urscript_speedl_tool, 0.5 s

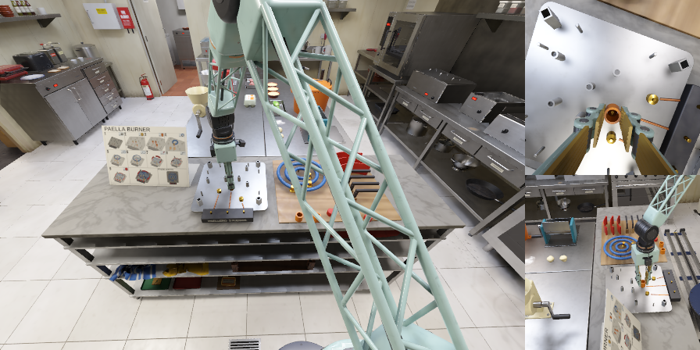R -154 655 680, 1 100 0, 23 0 -97, 30. Camera 726, 0 67 75, 100 0 0

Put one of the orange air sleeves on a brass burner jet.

speedl(in_tool([0.000, 0.000, 0.019, 0.00, 0.00, 0.00]), a=5)
rq_move(255)
